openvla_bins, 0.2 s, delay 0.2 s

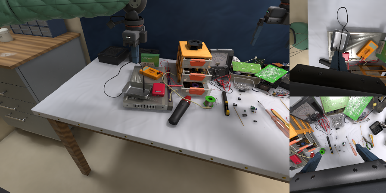R 497 -210 576, 0 77 64, 96 18 -22, 110. L -38 -150 597, 0 77 63, 31 -60 74, 1. Camera 1233, 0 -77 -64

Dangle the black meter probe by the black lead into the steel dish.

128 128 128 128 128 128 255 111 135 142 128 128 128 0
